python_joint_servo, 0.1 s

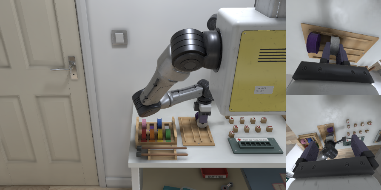R joints 75 9 -75 82 -107 100 -110, 541 32 329, 0 0 -100, 0 -100 0, 94. L joints 31 24 -67 99 38 -90 -27, 397 79 55, -1 0 -100, -100 1 0, 20. Torso joints 588. Base. Camera -732 363 824, 87 1 -49, 1 -100 -1
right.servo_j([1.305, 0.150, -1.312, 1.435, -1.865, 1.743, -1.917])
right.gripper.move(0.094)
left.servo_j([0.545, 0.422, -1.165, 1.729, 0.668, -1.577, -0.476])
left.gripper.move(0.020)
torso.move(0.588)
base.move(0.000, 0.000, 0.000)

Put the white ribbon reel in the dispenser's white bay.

left.servo_j([0.547, 0.425, -1.142, 1.768, 0.675, -1.621, -0.415])
left.gripper.move(0.012)
